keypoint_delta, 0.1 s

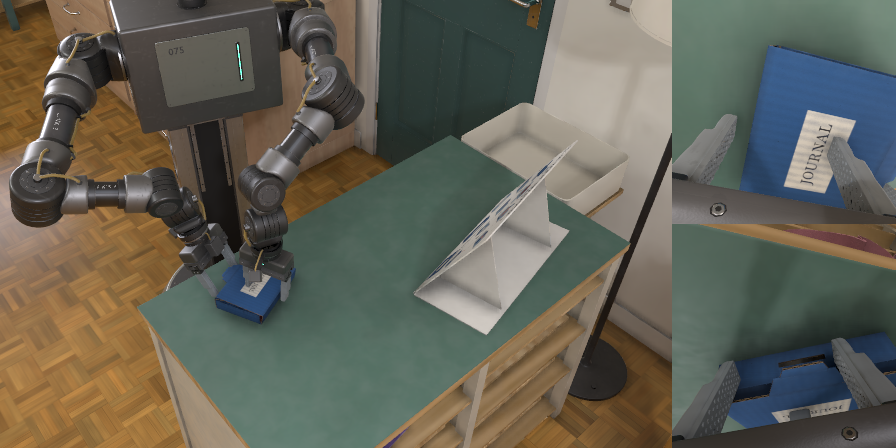R -274 1163 1080, 39 90 -17, 41 0 91, 80. L -169 1147 1034, -8 100 3, -91 -8 41, 79. Base. Camera 1972, -1 68 74, 100 1 0

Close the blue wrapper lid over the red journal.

R500500500502501503499501495 L490504505490495504498502500 B500500500
